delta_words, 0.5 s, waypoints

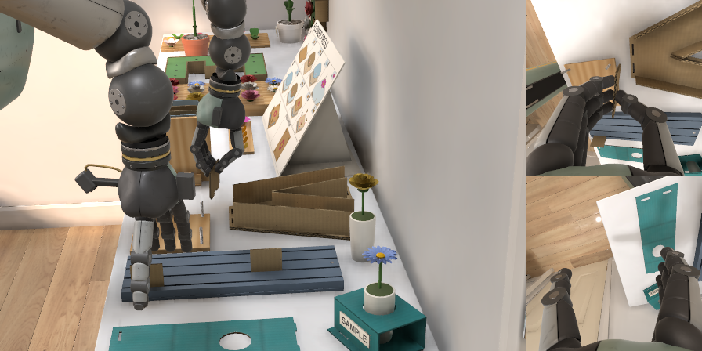R -155 545 1003, 0 100 0, 15 0 99, 126, tips 0 -75 145, 23 74 147, 0 74 147, -23 74 147. L -114 638 1580, -17 98 3, 97 17 -17, 0, tips 0 9 144, 23 -7 146, 0 -6 147, -23 -6 146. Camera 771, -1 39 92, 100 3 0

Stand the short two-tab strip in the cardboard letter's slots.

R right 0 tipaway 0 L right 15 down 32 away 26 ccw 12t500481490i500509495m500512495r500511496
